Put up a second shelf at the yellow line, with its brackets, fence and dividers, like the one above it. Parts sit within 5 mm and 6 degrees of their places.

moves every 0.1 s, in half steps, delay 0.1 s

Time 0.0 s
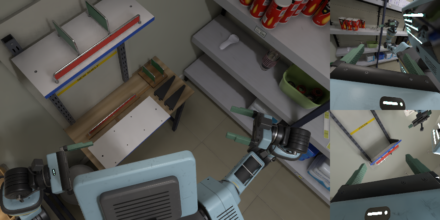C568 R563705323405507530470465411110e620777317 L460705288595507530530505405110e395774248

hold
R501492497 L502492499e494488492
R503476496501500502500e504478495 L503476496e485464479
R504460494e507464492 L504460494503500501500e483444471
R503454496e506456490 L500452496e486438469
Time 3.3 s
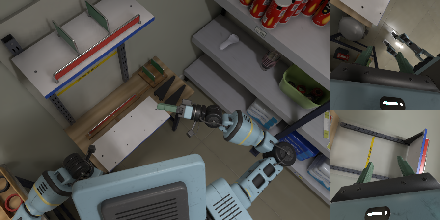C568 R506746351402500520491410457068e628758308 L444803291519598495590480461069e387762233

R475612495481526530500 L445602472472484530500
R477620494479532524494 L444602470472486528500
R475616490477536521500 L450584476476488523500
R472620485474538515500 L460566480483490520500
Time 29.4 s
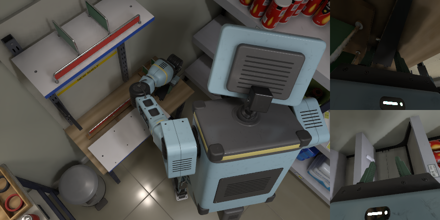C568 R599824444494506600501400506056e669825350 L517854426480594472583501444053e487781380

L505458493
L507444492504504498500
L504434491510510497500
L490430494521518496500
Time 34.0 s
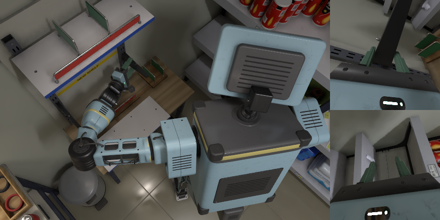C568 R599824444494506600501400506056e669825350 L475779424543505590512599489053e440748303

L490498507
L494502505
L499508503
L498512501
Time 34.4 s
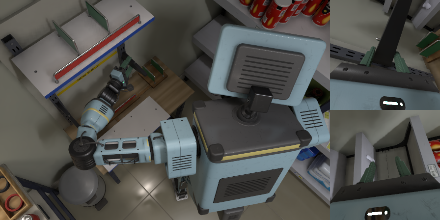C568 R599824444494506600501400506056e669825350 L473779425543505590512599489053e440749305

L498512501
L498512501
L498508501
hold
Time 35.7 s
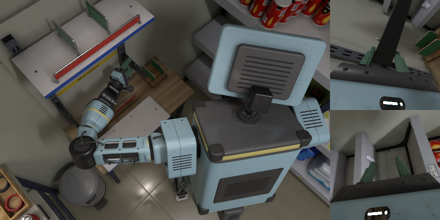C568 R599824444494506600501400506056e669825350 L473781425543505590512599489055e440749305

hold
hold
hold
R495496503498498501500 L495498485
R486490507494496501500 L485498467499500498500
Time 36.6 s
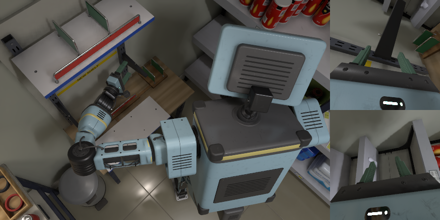C568 R593820446491515598502401515056e664826353 L469781416542505591512599489076e441744298

R413474470497502490500e416504511 L517538471476496488500
R416486455507502492487e428504496 L529550469468496485492
R428502447517496498500 L542558467463496481500
R443516446524490503488 L552562469460496478494
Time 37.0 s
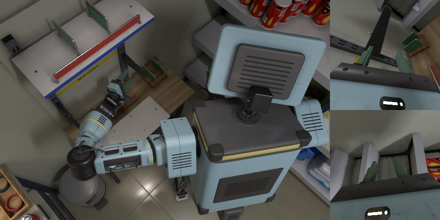C568 R574815440492519598496402518039e647827356 L472789409541518590521594472065e442741294

R462526456523486506500 L560564476460500480500
R477528469518486509500 L568562483463502481494
R491520482510490506500 L572558492469504482500
R499510494504496503500 L574550500476508488494
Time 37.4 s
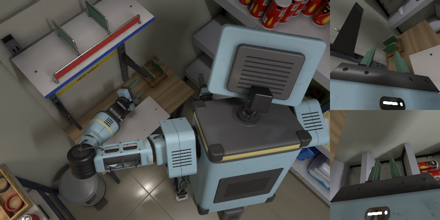C568 R565819431484502599499400502027e647828352 L485803404544537582535577447053e441742297

R500504500501498502500 L575540511487510491500
R500502500500500500497 L571528520497510495494
R500500500500500500500 L561516523506512499500
L548506525514510502500
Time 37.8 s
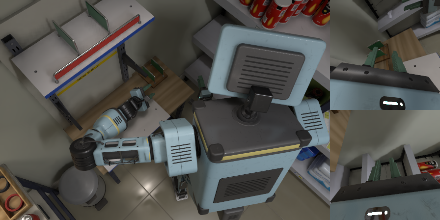C568 R565821430482500598500400500024e648828352 L501812406552542574536568436041e440752306

L539502523517508503494
L527500518520504503500
L516496519522502504500
L512498514521500505500
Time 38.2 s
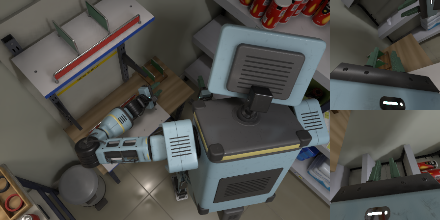C568 R565821430482500598500400500024e649828352 L510813411556534575531576443035e442765308

L505496511522496504500
L497500504524492503500
L492502497523490502500
L484508486521484501500e545564439
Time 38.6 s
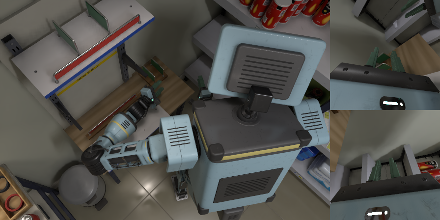C568 R565821430482500598500400500024e649828352 L511813413554522581529586457035e447779303

L471516474519476497500e557564422
L465520466513474495500
L467522465506476495500
L479514477503484496500
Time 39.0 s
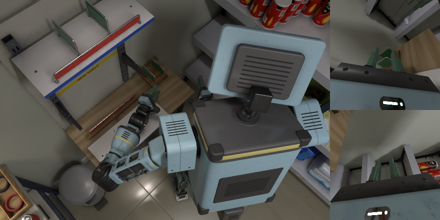C568 R565821430482500598500400500024e649828352 L506815409543511590535589472035e458791287

hold
hold
hold
R500500500
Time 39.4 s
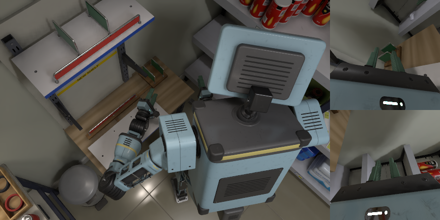C568 R565821430482500598500400500024e649828352 L503818405534508594539589478035e463794281

B496503506
B489508518
B481514532
B474519544
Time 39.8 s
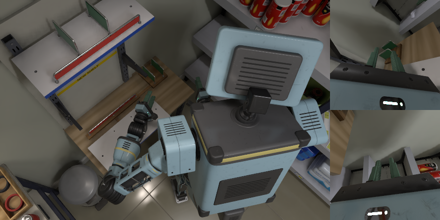C568 R559821426478500598500400500024e647828351 L498818399531509595540589479035e462794276

B467523554
B462526563
L501500497 B458529569
B456530572
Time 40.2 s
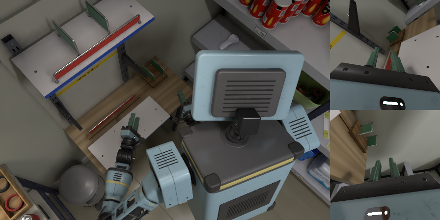C568 R536821406464500593500400500024e633828344 L480818370517509598543589485035e463794241

B456530573
B457529571
B460527566
B465524559
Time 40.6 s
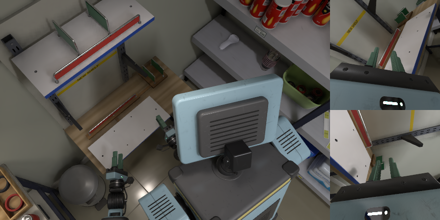C568 R505821365442500582500400500024e616828332 L459818316492508599545589496035e473794193

B471521549
B477516538
B485511526
B493505513
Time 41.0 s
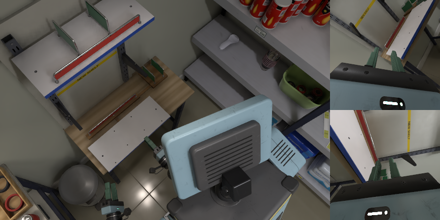C568 R493821339431500573500400500024e606828321 L454818284478508597545589503035e487794161

hold
hold
hold
hold
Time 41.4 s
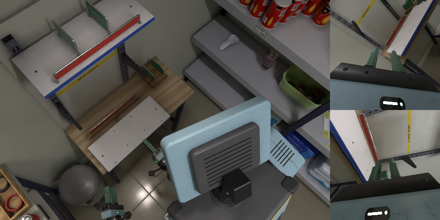C568 R492821338430500572500400500024e605828319 L454818283477509597545589503035e489794157

hold
hold
hold
R500510500
R501524497
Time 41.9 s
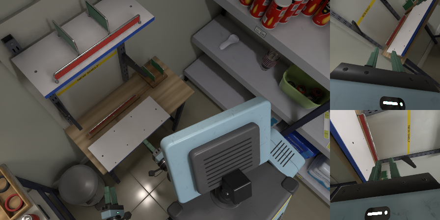C568 R492821337430500572500400500024e605828319 L454818282477508597545589503035e489794157

R501548497500498500500
R501566497501498502500
R501578497499498503500
R499576498499498503500
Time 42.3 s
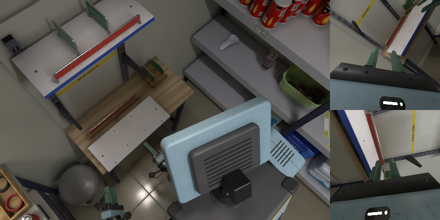C568 R492833337429499571501400500024e605828319 L454818282477508597545589503035e489794157

R498566501
R496550505500498500500
R496530505
R497514504
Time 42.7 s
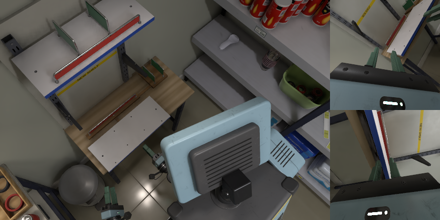C568 R491846337429498570502400500024e603828318 L454818282477508597545589503035e489794157

R498506501
hold
hold
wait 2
R496500505
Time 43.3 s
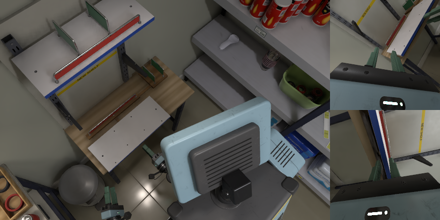C568 R490847337428499570502400500024e602828318 L454818282477508597545589503035e489794157

R488500513
R475500526
R465500533
R464500534
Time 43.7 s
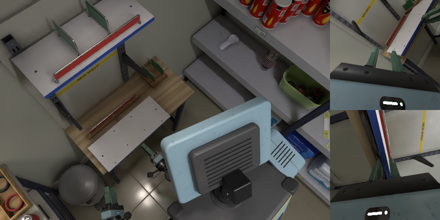C568 R489847339428499570502400500024e600828319 L454818282477508597545589503035e489794157

R467500532
R473500527
R477498521
R483498515
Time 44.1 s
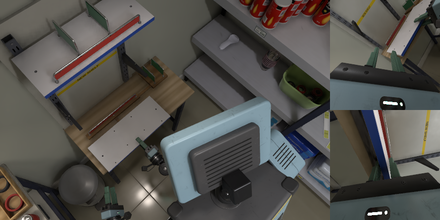C568 R480847348428499570502400500024e593826322 L454818282477508597545589503035e489794157

R491500509
hold
hold
R500500500500500500477
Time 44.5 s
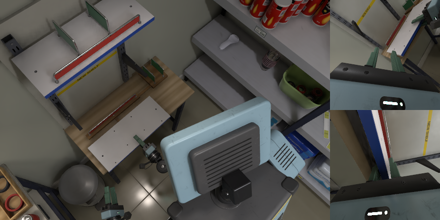C568 R478847350428499570502400500024e591825323 L454818282477508597545589503035e489794157

hold
hold
hold
hold
hold
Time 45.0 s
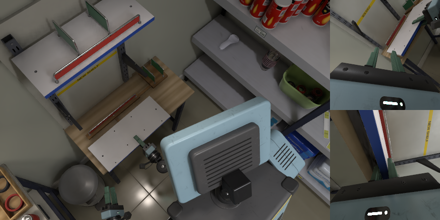C568 R478847350428499570502400501016e591825323 L454818282477508597545589503035e489794157

hold
hold
R500494500
hold
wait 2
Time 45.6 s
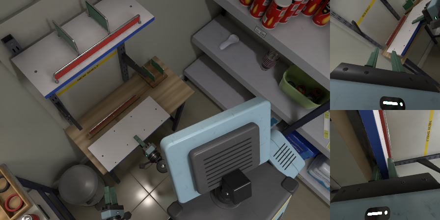C568 R478847350428500570501400501016e591825323 L454818282477508597545589503035e489794157

R500492500
R501488497e499498507
R503476496
R504464495
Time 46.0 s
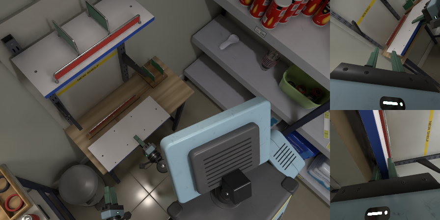C568 R478846350429501570500400501016e592825323 L454818282477508597545589503035e489794157

R508450489
R512438485
R514424484
R515414486
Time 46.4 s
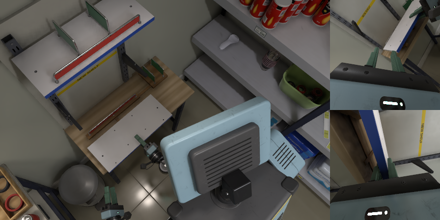C568 R480837348428501570500400501016e595826323 L454818282477508597545589503035e489794157

R512402487e507500505
R505394493e496498509
R502390495e486496507
R500390496e480494506
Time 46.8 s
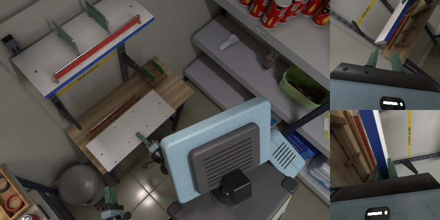C568 R483814345428501570500400501016e597826324 L454818282477508597545589503035e489794157

R501388497e471492506
R501388497e465490507
R503390496e460488505
R501392497502500504500e453484504
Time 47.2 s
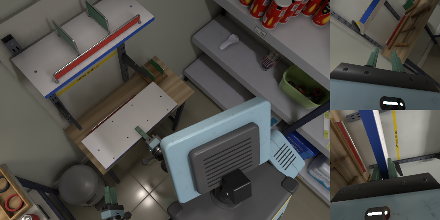C568 R483791344428501570500400501016e591825325 L454818282477508597545589503035e489794157

R496396502e445478508
R488404508e443474511
R476424523e447472516
R463446537e455472523
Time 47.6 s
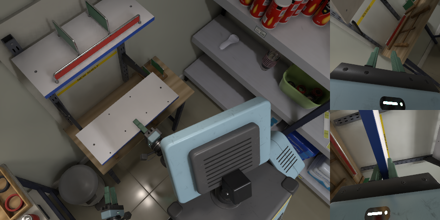C568 R482770346428501570500400501016e579820326 L454818282477508597545589503035e489794157

R454472550e466472526
R446492557e475474526
R443506560e478476527
R442510559e477476525
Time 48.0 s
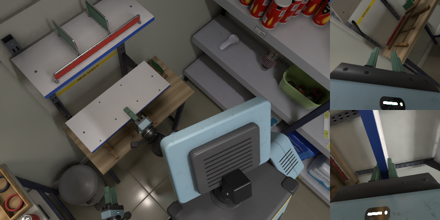C568 R471765357428501569500400501016e571814331 L454818282477509597545589503035e489794157

R445510555e478476523
R451506550e478474518
R462504540e482480514
R474500529e488484511
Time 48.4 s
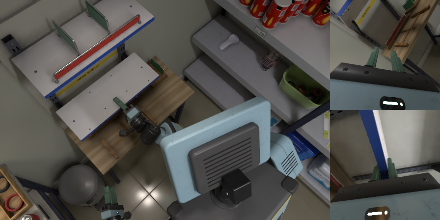C568 R459767369428501570500400501016e566808336 L454818282477508597545589503035e489794157

R486500516
R495498507
R499498503
hold
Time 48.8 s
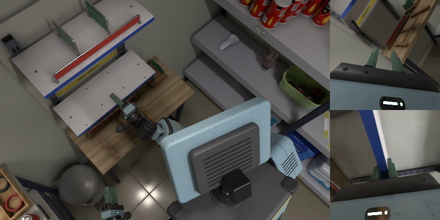C568 R456768372428501570500400501016e564806338 L454818282477509597545589503035e489794157

hold
hold
R501496497505500504500
hold
hold
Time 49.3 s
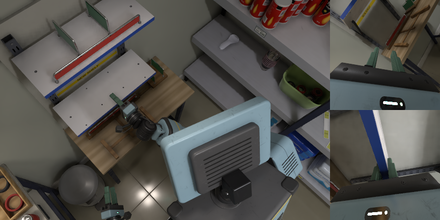C568 R456768372428499570501400500016e564806338 L454818282477508597545589503035e489794157

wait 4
R503494501
hold
R502496499
hold
hold
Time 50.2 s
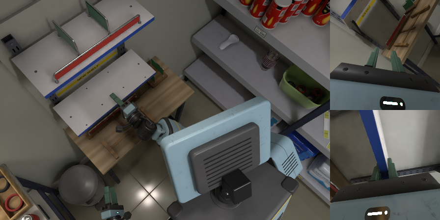C568 R456768372428499570501400500016e564806338 L454818282477509597545589503035e489794157

R495494507
R486496516
R480496522503500505500
R478498523
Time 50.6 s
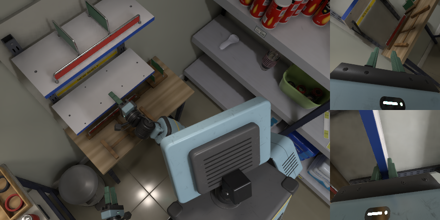C568 R454768375428499570501400500016e563805339 L454818282477509597545589503035e489794157

R485496514
R492494506
R496494505
hold
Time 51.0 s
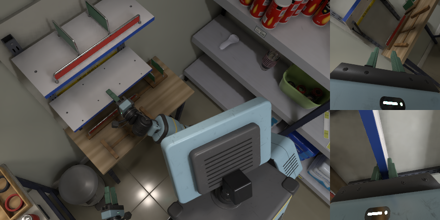C568 R452768377428499570502400501016e561803339 L454818282477508597545589503035e489794157

R496496505
hold
hold
R499496503
R502498499
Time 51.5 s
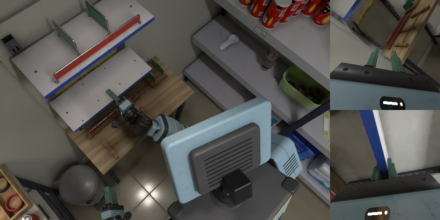C568 R452768377428499570502400500016e561803339 L454818282477508597545589503035e489794157

R503502496
R504504495
R504506495
R503508496
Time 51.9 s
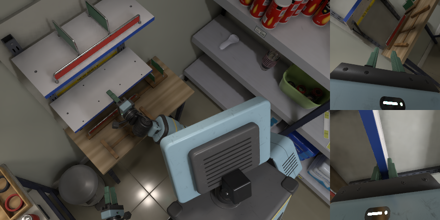C568 R452770377428499570502400500016e562803339 L454818282477509597545589503035e489794157

R502512499
R502510499
R502506499
R502504499
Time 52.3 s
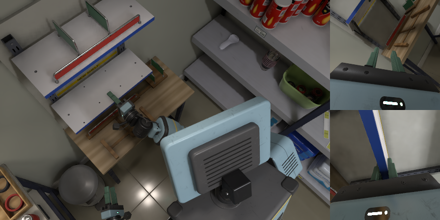C568 R452773377428498570502400499016e563805338 L454818282477509597545589503035e489794157

hold
hold
R502504499499500498520
R502502499
R502500499
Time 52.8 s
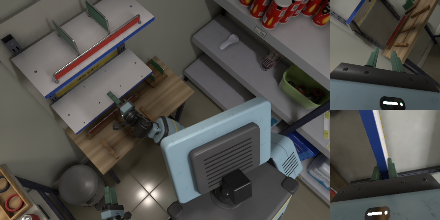C568 R452773377428498569502400499017e563805338 L454818282477509597545589503035e489794157

R500496500
hold
hold
hold
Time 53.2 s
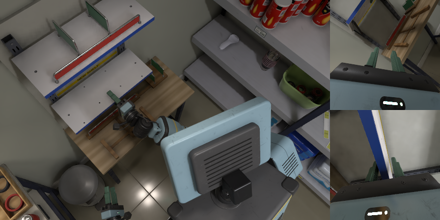C568 R452772376428498569502400500036e563805338 L454818282477508597545589503035e489794157

hold
hold
R500502500
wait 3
R503500496
R509500491
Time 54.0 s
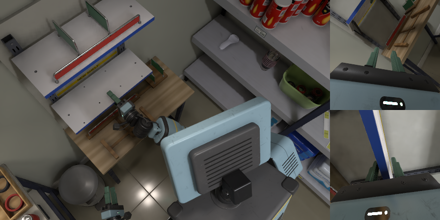C568 R452773376428498569502400500036e563805338 L454818282477508597545589503035e489794157

R521500480
R534500469
R542504463
R547510460500498500500
